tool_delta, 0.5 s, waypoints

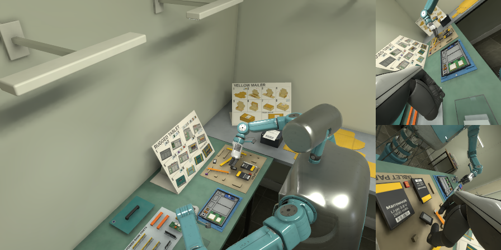R 230 1111 1268, -29 96 -1, -28 -9 -96, 16, tips 17 24 106, 17 67 107, 6 43 75. L 5 1074 830, 0 100 0, -13 0 -99, 0, tips 21 -44 80, 18 -48 125, 6 -43 74. Base. Camera 1145, -1 55 84, 100 2 0

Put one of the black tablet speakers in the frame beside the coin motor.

R500500502499500486498t500502500i500500500m500500500 L500500500t500500500i500500500m500500500
